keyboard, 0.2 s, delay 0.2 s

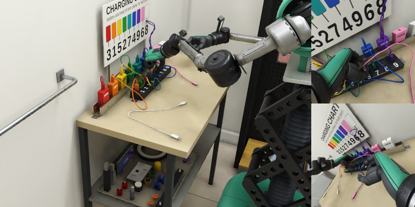R 192 633 1626, -39 21 -90, -92 0 40, 14, tips 15 26 124, 15 67 125, 7 43 74, -10 40 66, -21 39 59. L 18 684 1503, -2 96 29, 91 14 -39, 15, tips 15 -25 124, 15 -68 126, 6 -44 75, -10 -40 67, -21 -39 60. Base. Camera 744, 2 50 87, 100 -4 0

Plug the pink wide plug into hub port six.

L> x9 thumb 0 -2 0 index 0 1 1
